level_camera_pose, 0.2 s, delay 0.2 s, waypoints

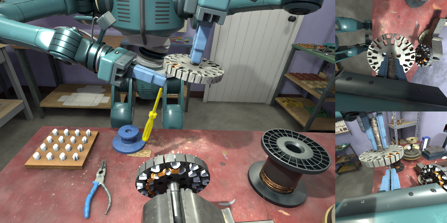R -9 166 395, 95 28 -9, -8 -5 -100, 3. L 66 112 410, -13 99 2, -3 1 -100, 17. Base. Camera 432, 2 53 85, 100 -4 0
R498542349595528491492495400003 L517528352487599502497501400017 B500500500

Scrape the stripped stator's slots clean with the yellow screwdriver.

R498541350595529491493494400000 L516527353486599501497501400000
